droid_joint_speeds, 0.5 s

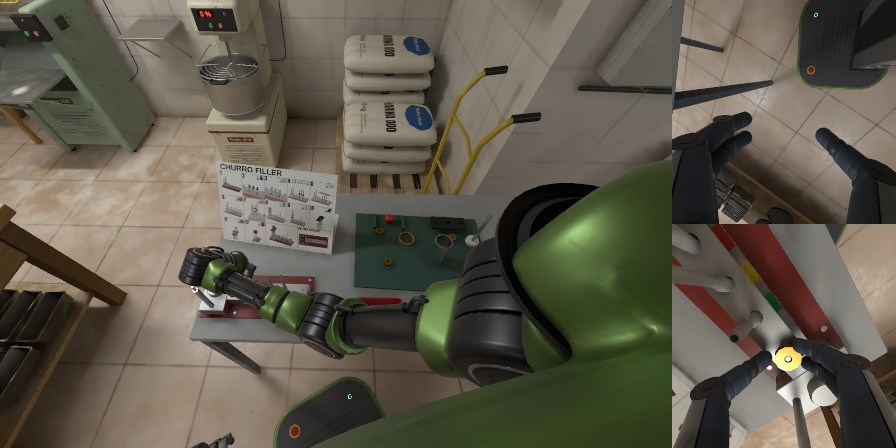R joints -37 27 65 -37 -97 -84, 541 59 908, -3 4 -100, -47 88 5, 26, tips 0 -21 144, 12 18 146, -12 26 147. L joints -5 -51 133 0 -106 0, 138 217 893, 27 -2 -96, -96 7 -27, 70, tips 0 44 145, 12 -43 147, -12 -43 147. Torso joints 735. Base. Head -28 54. Camera 95 -33 1731, 51 -27 -81, -47 -88 0

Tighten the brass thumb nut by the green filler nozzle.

[0.01, -0.17, 0.27, 0.06, 0.52, -0.86, 0.79, 0.000, 0.000, 0.000, 0.000, -0.001, -0.001, 0.000, 0.000, 0.000, -0.01, 0.00, 0.00, 0.00, 0.00, 0.01, 0.44, 0.000, 0.000, 0.000, 0.000, 0.000, 0.000, 0.000, 0.000, 0.000, 0.000, 0.000, 0.000, 0.000, 0.00, 0.00]
